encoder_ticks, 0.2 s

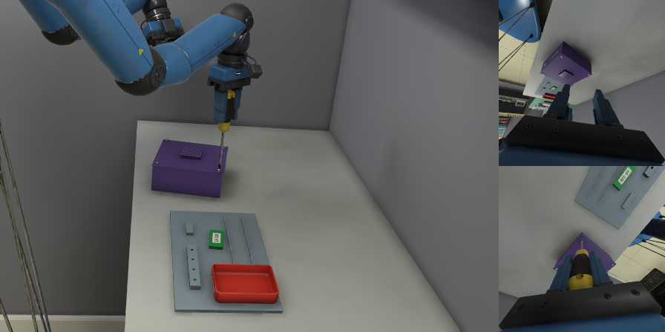R joints -26 35 72 0 -107 -81, 577 28 218, 0 1 -100, -96 -30 0, 31. L joints 27 32 76 39 -113 -101, 586 331 251, 13 -59 -80, 99 8 11, 44. Torso joints 842. Base. Camera -184 -1237 735, 51 76 -40, 85 -51 11
1752,2451,2866,2052,826,1125,31,2360,2411,2908,2497,765,901,44,842,0,0,2048

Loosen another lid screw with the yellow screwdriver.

1751,2452,2859,2050,833,790,0,2359,2413,2906,2496,765,901,44,842,0,0,2048
